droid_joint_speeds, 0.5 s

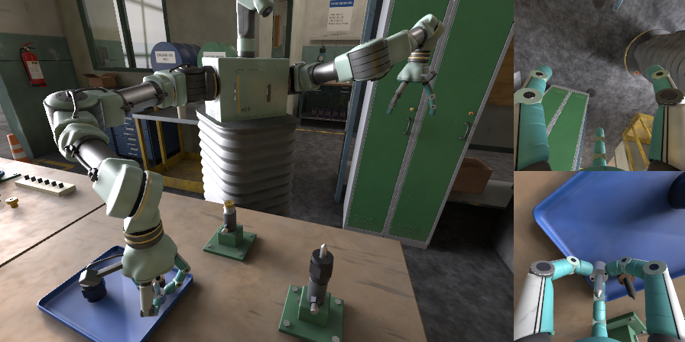R joints 82 59 -98 82 -118 89 19, 514 -434 18, 0 0 -100, -93 36 0, 20, tips 0 -19 132, 16 8 131, -15 8 132. L joints 102 -9 72 107 24 132 119, 374 451 290, 0 0 -100, 0 -100 0, 142, tips 0 82 147, 71 -41 147, -71 -41 147. Torso joints 381. Base. Camera 893 -427 450, -79 44 -43, 48 88 1

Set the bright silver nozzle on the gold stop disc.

[0.38, 0.05, 0.03, 0.63, -0.09, 0.47, 0.28, 0.97, 0.000, 0.003, -0.003, -0.004, -0.002, -0.002, 0.004, -0.002, -0.002, 0.00, 0.00, 0.00, 0.00, 0.00, 0.00, 0.00, 0.00, 0.000, 0.000, 0.000, 0.000, 0.000, 0.000, 0.000, 0.000, 0.000, 0.000, 0.000, 0.000, 0.000]
